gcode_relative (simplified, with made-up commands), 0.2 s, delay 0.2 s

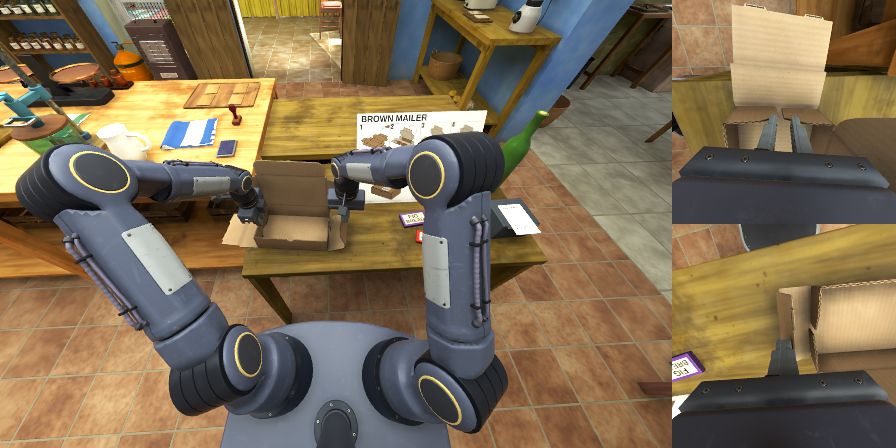R 500 -13 99, 0 0 -100, 2 100 0, 0. L 510 290 62, 13 0 -99, 99 -2 13, 19. Base. Head 2 54. Camera 44 2 705, 58 2 -81, 4 -100 0

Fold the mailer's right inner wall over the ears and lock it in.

T1 G91 G1 X0.4 Y17.7 Z-10.5 A-0.1 B-0.4 C0.0 S54.5
T2 G91 G1 X-0.1 Y0.4 Z0.0 A0.0 B0.0 C0.0 S21.3
